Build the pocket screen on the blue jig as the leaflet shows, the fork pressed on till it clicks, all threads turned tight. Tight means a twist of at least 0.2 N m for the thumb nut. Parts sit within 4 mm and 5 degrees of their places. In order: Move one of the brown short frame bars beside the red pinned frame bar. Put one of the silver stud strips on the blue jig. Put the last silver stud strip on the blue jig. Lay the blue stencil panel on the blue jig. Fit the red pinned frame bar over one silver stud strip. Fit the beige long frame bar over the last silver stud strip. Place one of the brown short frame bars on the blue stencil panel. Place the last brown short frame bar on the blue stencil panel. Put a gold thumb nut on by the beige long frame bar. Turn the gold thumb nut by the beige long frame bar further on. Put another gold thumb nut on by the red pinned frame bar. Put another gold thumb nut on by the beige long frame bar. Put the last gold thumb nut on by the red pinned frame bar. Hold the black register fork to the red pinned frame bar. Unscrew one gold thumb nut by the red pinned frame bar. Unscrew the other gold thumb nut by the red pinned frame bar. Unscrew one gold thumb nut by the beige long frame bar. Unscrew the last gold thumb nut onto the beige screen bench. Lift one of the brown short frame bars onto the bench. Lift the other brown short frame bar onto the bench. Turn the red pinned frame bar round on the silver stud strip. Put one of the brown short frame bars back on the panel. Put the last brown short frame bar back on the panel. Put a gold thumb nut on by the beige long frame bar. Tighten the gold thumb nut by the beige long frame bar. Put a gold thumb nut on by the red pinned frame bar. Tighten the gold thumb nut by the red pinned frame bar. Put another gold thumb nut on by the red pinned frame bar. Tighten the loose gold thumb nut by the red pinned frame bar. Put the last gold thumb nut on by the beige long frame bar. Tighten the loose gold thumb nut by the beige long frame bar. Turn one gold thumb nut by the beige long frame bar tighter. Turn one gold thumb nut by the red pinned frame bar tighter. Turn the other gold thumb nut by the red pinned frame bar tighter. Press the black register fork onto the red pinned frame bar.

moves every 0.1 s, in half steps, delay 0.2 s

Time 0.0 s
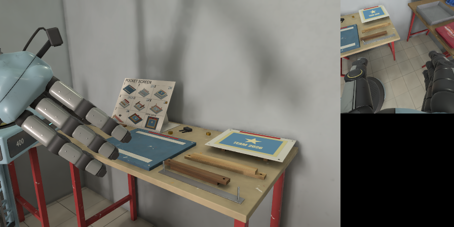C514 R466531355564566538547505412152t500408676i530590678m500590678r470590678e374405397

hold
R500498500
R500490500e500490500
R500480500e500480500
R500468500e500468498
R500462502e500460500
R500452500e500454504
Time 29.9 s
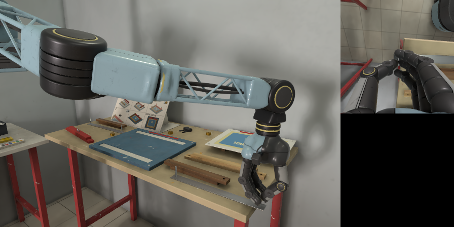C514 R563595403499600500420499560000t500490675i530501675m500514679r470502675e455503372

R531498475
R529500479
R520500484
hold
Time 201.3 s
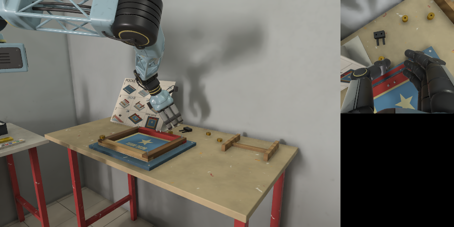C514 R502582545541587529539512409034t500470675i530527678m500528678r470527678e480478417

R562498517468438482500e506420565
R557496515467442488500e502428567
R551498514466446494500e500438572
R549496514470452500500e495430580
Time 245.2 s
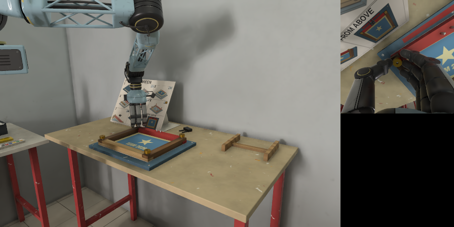C514 R453589566500600498526498403024t500476676i530516677m500523679r470518677e480466469

Rt500496500
Rt500499500m500500499
Ri500502500
hold
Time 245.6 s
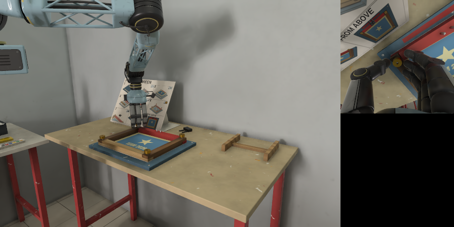C514 R453589566500600498526498403035t500470676i530527678m500527678r470527678e480466469

hold
R502482498t500498500i500503500m500503500r500504500
R511464495502504498500i500503500
R540458483512514497500
R572470466523526495500
R594484457535536492500t500499500e514462385
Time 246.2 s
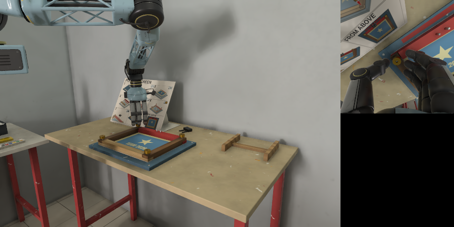C514 R455584566501600499524499403038t500468676i530530678m500530678r470530678e480463468

R592494456545542491500e509474372
R588500458549544492500e505508358
R585502460549546494500e499540355
R597502467544550499500e494538382
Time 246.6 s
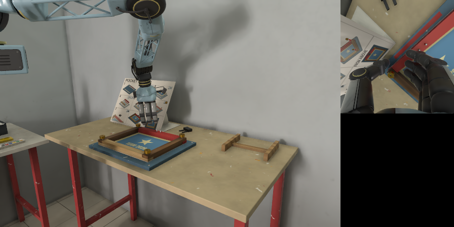C514 R473581559509597523499523403040t500467676i530530678m500530678r470531678e483457447

R605502480538556506500e491552406
R610502507518558516500
R605504530499558526500
R590496557482552530500e510496604
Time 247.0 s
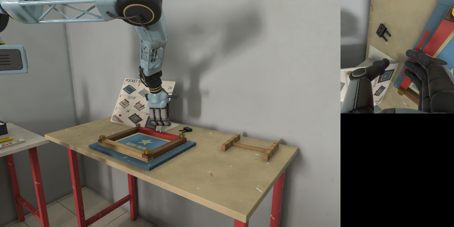C514 R493581554520588543466547419040t500467676i530530678m500530678r470531678e482464424

R569498564472544529500e507506632
R555496565469536527500
R548502558471530523500
R540506557474528517500
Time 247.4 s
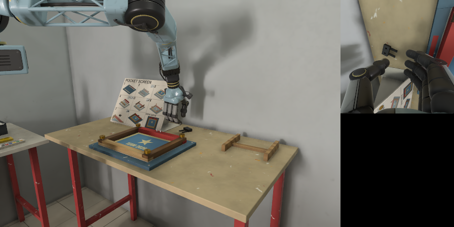C514 R510581564513596525432527432040t500467676i530530678m500530678r470531678e483467439

R536514553474526513500
R533530546479524510500
R526550535483520508500
R514554518490514503500
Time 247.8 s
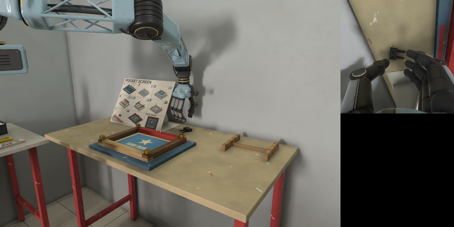C514 R519584575501600504416503445040t500467676i530530678m500530678r470531678e479474471

R505542507
R502522498
hold
hold
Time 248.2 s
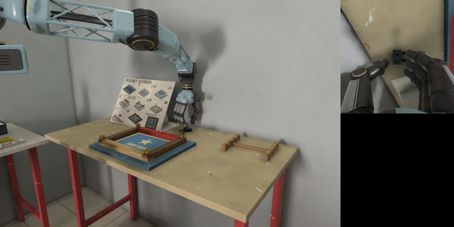C514 R521593578499600499413499451040t500467676i530530678m500530678r470531678e476480480

hold
R500514502
R500528502
R498538504
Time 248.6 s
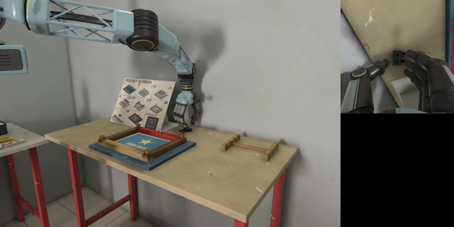C514 R521593578500600500413500450040t500467676i530530678m500530678r470531678e476481480

R500530502
R498520500
hold
hold
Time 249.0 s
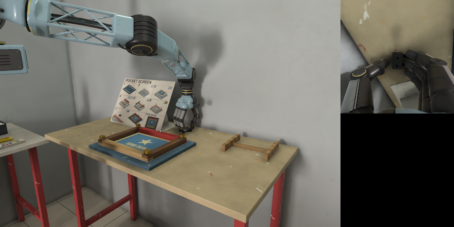C514 R520600578500600499413500450040t500467676i530530678m500530678r470531678e474485483

Rt500502500i500499500m500499500r500499500
Rt500505500i500495500m500495500r500495500
Rt500509500i500492500m500492500r500492500
Rt500503500i500494500m500494500r500494500
Rt500504499i500499500m500499500r500498500
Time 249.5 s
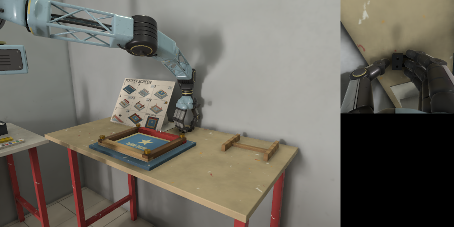C514 R520600578500600500413500450038t500469676i530529678m500529678r470530678e474485482

Rt500509497i500496499m500496499r500496499
Rt500514495i500494498m500494498r500494498
Rt500513496m500493498
Ri500494499m500492498r500496499
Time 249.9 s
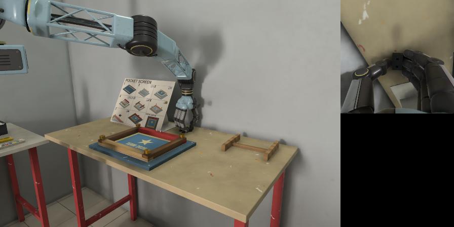C514 R520600578500600500413500450027t500474675i530524678m500524678r470524678e474485482

Ri500494498
Ri500493498m500491497
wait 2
R500478500
R500454498
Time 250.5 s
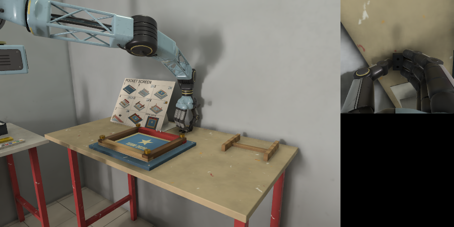C514 R520600578500600500413500450023t500478674i530522677m500524678r470520677e474485483

R495422491
R482408480
R465414456500496500500
R449438434500492502500
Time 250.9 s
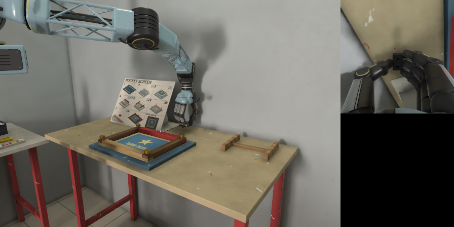C514 R520590577501600500413500450023t500478674i530522677m500524678r470520677e476480480

R449468434500470502500e522464414
R461488451500446504500
R472500466500430504500
R479500473500428502500
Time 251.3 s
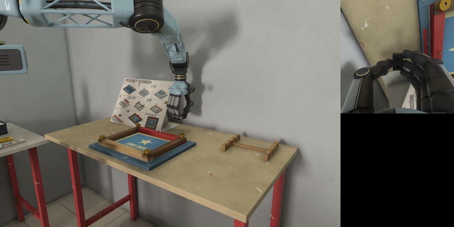C514 R511578566501600500421501439023t500478674i530522677m500524678r470520677e481466464

R481500474500428502500
R481500476498428502500
R482502478498428502500
R484500480500428502500
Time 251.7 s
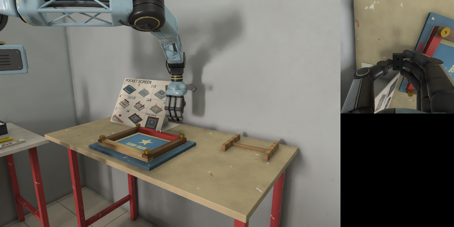C514 R506579560500600500461501408023t500478674i530522677m500524678r470520677e482465456

R484500480500428502500e503504472
R484498480500428502500e503504472
R484500480500428502500
R484498482500428500500
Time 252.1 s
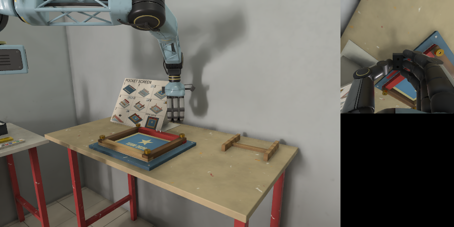C514 R503579556500600500511500401023t500478674i530522677m500524678r470520677e483465451

R484500482500428500500
R484500484502428500500
R482500484502428502500e501500478
R482500486500428502500e500504480
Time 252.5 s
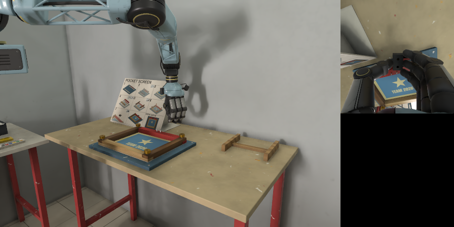C514 R500579552500600500558500419023t500478674i530522677m500524678r470520677e483464447

R480500486500428502500e500500482
R479498488500426500500e502500486
R477500487500426500500
R477500489500428500500
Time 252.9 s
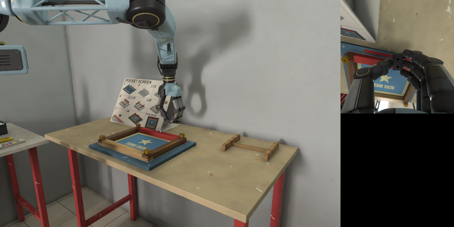C514 R496579549500600501591501458023t500478674i530522677m500524678r470520677e483464443

R477500489500428500500
R475498489500428502500
R473500489500430502500e499500490
R473500491500432500500e501502490
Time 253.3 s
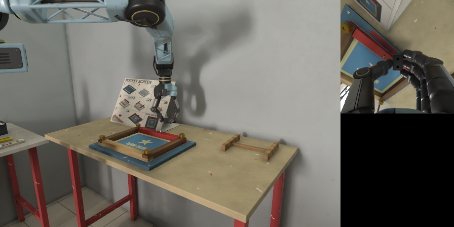C514 R491579547500600501600500508023t500478674i530522677m500524678r470520677e483463441

R473504493500434500500
R477502493500438500500
R477516491500446502500
R482516496500452502500
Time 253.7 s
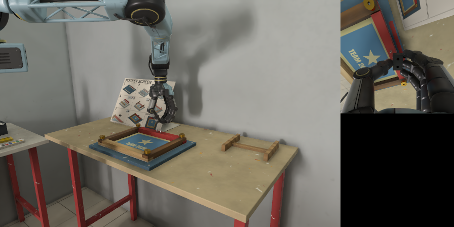C514 R486579545500600501585500553023t500478674i530522677m500524678r470520677e483463439

R488522497500464500500e502516498
R492526499500476500500
R496520498
hold
